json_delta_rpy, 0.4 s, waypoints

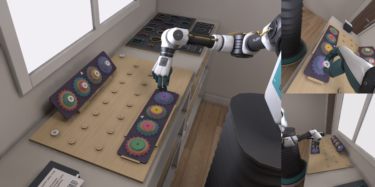R 372 -360 81, -9 -1 -100, 32 95 -3, 21, tips 15 27 124, 24 63 125, 6 63 125, -10 43 56, -22 42 51. Base. Camera 378 585 756, 9 -79 -61, -99 -13 2

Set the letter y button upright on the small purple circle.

{"arm": {"position": {"x": 6.1, "y": 13.4, "z": -4.5}, "rotation": {"roll": 2.4, "pitch": -5.6, "yaw": 7.4}, "grip": 0.06, "thumb": {"thumb_x": 1.9, "thumb_y": 14.8, "thumb_z": -3.4}, "index": {"index_x": -1.0, "index_y": -6.2, "index_z": -1.9}, "middle": {"middle_x": 0.6, "middle_y": -6.2, "middle_z": -2.4}, "ring": {"ring_x": -0.1, "ring_y": 0.3, "ring_z": -0.2}, "little": {"little_x": 0.4, "little_y": 0.0, "little_z": 0.0}}, "base": {"forward": 0.0, "left": -0.1, "turn_left": 0.0}}
